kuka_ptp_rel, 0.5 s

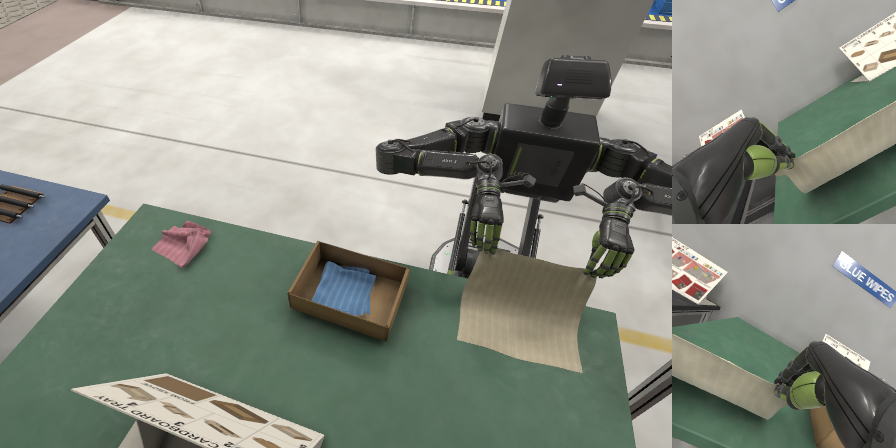R joints 94 49 -76 132 36 -82 83, 500 -121 155, 53 15 -84, 85 -1 53, 0, tips 14 40 125, 20 51 126, 4 48 126, -13 47 122, -28 49 109. L joints 101 51 -84 133 37 -77 87, 497 121 151, 52 -16 -84, -85 1 -53, 0, tips 16 -45 125, 24 -53 126, 4 -49 127, -12 -47 122, -28 -49 109. Torso joints 243. Base. Camera 1294 -276 1014, -64 -22 -73, -31 95 -2

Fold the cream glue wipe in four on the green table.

R: PTP_REL {A1 2.26, A2 -3.69, A3 -0.58, A4 -14.46, A5 13.37, A6 4.56, A7 -8.40}
R: GRIP(0.5)
L: PTP_REL {A1 1.22, A2 -4.39, A3 0.02, A4 -14.30, A5 13.64, A6 4.21, A7 -9.02}
SET_torso({t1 -2.2})
